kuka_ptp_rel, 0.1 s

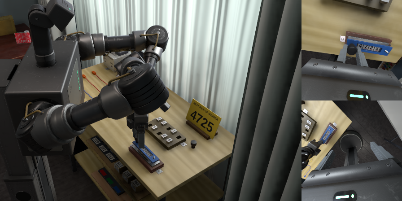R joints 125 17 -101 132 -67 24 -154, 371 -108 332, 0 0 -100, 0 -100 0, 110. L joints 93 15 -123 129 -62 -17 -130, 353 149 85, 0 0 -100, 53 -85 0, 27. Torso joints 793. Base. Camera 375 -1055 1164, 3 81 -59, 100 -3 0

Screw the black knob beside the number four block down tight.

R: PTP_REL {A1 0.01, A2 -0.06, A3 0.00, A4 -0.07, A5 -0.01, A6 0.03, A7 -0.01}
L: PTP_REL {A1 -0.05, A2 0.12, A3 0.07, A4 -0.01, A5 -0.04, A6 0.01, A7 -6.29}
L: GRIP(37.0)
